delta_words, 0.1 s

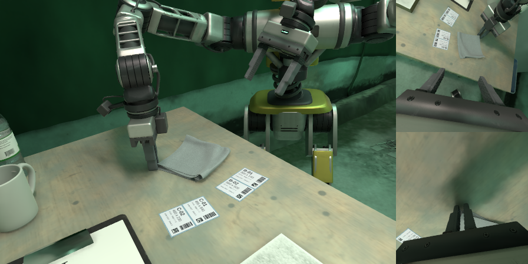R -135 342 547, 0 100 0, -1 0 100, 10. L 129 204 623, -53 82 -21, -61 -20 76, 78. Camera 1255, -4 45 89, 100 10 0

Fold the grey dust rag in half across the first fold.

R left 5 down 3 near 2 ccw 1 open 1 L right 0
